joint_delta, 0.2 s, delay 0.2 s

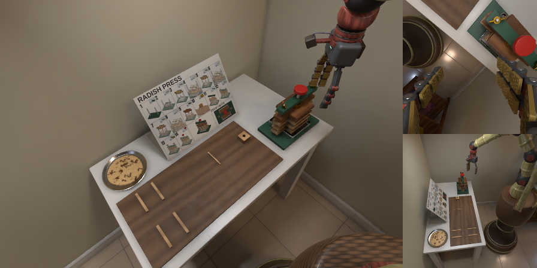R joints 0 5 29 93 0 53 98, 569 0 320, 0 1 -100, 99 -15 0, 90. Torso joints 255. Camera 47 335 801, 62 6 -78, -1 -100 -8

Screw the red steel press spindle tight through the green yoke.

done
